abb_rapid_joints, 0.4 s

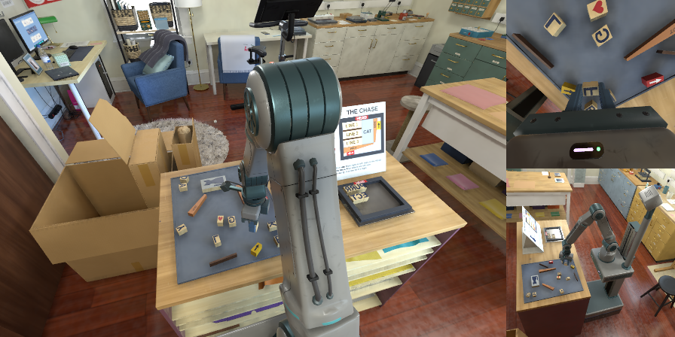R joints -4 23 -6 129 5 29 -65, 440 -6 73, -1 0 -100, 86 -51 -1, 29. Torso joints 560. Base. Camera 4 126 719, 72 -21 -67, -29 -96 0
MoveAbsJ [-4.0,22.9,-5.7,128.6,4.6,29.3,-64.8], vmax, fine, tool0;
g_MoveTo 29.0;
Set_torso [560.2];
Set_base [0.0,0.0,0.0];

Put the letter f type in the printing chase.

MoveAbsJ [2.0,24.5,-15.0,124.7,11.1,32.7,-51.3], vmax, fine, tool0;
g_MoveTo 0.0;
